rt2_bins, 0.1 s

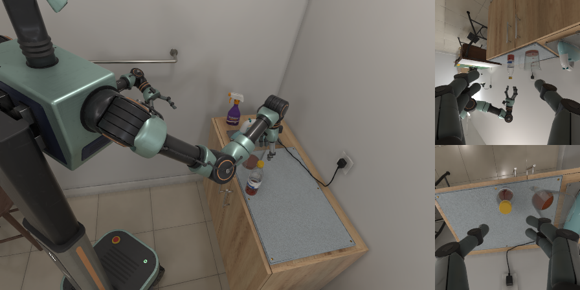R 562 -501 292, 8 -8 -99, 76 65 1, 60, tips 0 -39 145, 12 38 147, -12 38 147. L 573 48 224, -8 -89 -44, 99 -10 2, 90, tips 0 54 145, 12 -53 147, -12 -53 147. Camera -256 -635 1055, 65 29 -70, 51 -85 12

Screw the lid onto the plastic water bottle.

0 129 128 129 126 128 128 133 128 128 128 128 128 128 128 128 128 128 128 128 128 128 128 72 128 128 128 128 128 128 128 128 128
